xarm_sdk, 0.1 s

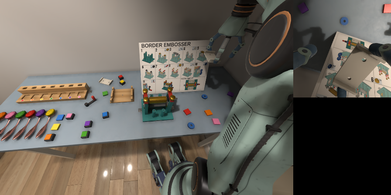R 378 -294 256, -6 -5 -100, 45 89 -7, 95, tips 0 -54 147, 49 28 146, -49 28 147. Base. Camera 76 185 507, 57 -20 -80, -34 -94 0
arm.set_servo_cartesian([378.0, -293.6, 256.0, -175.9, -1.8, 153.2])
arm.set_gripper_position(569)
arm.move_thumb(0.0, -54.0, 146.8)
arm.move_index(49.0, 27.8, 146.5)
arm.move_middle(-49.2, 27.7, 146.5)
base.move(0.0, 0.0, 0.0)

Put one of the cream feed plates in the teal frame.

arm.set_servo_cartesian([378.9, -235.3, 256.0, -177.4, -1.8, 170.7])
arm.set_gripper_position(478)
arm.move_thumb(0.0, -54.0, 146.3)
arm.move_index(26.0, 24.8, 144.4)
arm.move_middle(-25.2, 24.7, 144.5)
base.move(-0.1, 0.2, 0.0)
